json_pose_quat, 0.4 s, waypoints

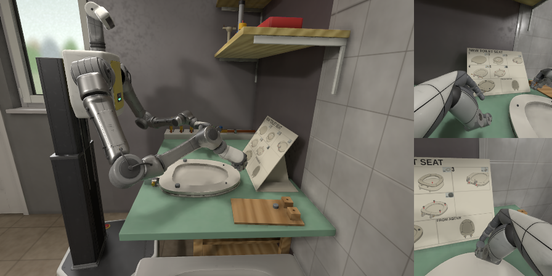R 669 -272 867, 33 43 -84, 78 -63 -1, 7, tips 16 33 135, 17 65 136, 7 48 69, -11 46 61. L 601 58 900, 13 -69 -71, -96 10 -27, 21, tips 14 -26 134, 16 -77 135, 7 -47 80, -11 -43 71. Base. Camera 329 -1107 1281, 20 93 -30, 98 -21 2
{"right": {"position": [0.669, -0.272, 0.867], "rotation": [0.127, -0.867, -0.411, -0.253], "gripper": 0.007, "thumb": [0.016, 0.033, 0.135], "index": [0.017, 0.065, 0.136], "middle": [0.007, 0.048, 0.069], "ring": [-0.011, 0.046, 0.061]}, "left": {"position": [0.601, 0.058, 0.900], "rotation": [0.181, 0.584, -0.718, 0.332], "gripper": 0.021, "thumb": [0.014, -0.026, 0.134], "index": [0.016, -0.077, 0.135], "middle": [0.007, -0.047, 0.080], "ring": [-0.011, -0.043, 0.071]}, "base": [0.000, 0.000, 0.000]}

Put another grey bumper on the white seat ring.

{"right": {"position": [0.647, -0.174, 0.854], "rotation": [0.157, -0.823, -0.486, -0.249], "gripper": 0.000, "thumb": [0.017, 0.040, 0.133], "index": [0.018, 0.059, 0.134], "middle": [0.007, 0.048, 0.072], "ring": [-0.011, 0.045, 0.064]}, "left": {"position": [0.601, 0.059, 0.901], "rotation": [0.180, 0.584, -0.718, 0.332], "thumb": [0.014, -0.025, 0.134]}}
